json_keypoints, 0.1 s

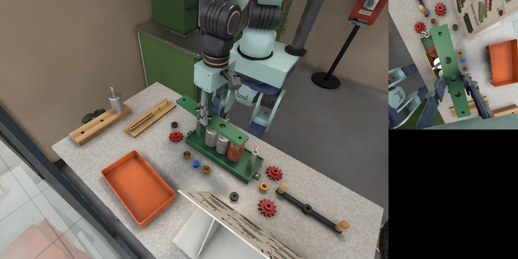R 447 52 224, -1 0 -100, 99 -14 -1, 44. Base. Camera 857 280 671, -55 -38 -75, -60 80 2
{"arm": {"points": [447.8, 51.9, 343.8, 415.6, 57.0, 224.0, 478.5, 48.0, 223.6]}, "base": [0.0, 0.0, 0.000]}

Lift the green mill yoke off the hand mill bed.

{"arm": {"points": [475.2, 23.3, 314.8, 449.1, 28.6, 194.8, 502.0, 19.0, 194.9]}}
